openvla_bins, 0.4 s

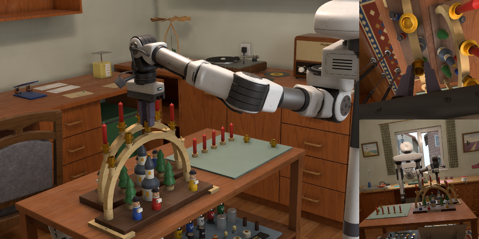R -96 6 1539, 3 96 28, -75 -16 64, 20. Base. Camera 706, -3 -96 -28

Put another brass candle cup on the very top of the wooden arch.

128 130 128 128 128 128 78 128 128 128
